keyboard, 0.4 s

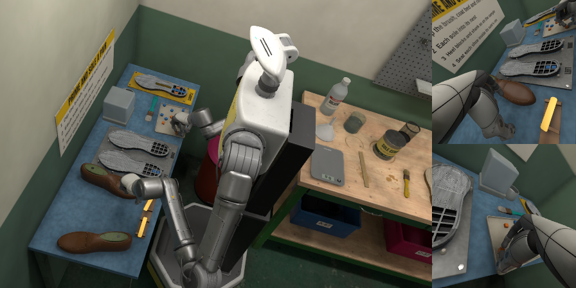R 149 1426 1202, 0 100 0, -71 0 70, 0, tips 18 38 123, 19 61 124, 7 47 77, -11 44 68. L -17 1336 776, 1 100 0, 63 -1 -77, 45, tips 12 -9 132, 16 -93 134, 7 -47 80, -11 -43 71. Base. Camera 1439, 18 76 62, 97 -24 0

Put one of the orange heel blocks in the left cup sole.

R> a24 r23 s52 k1 q6 l2 middle 0 1 -4 ring 0 1 -4
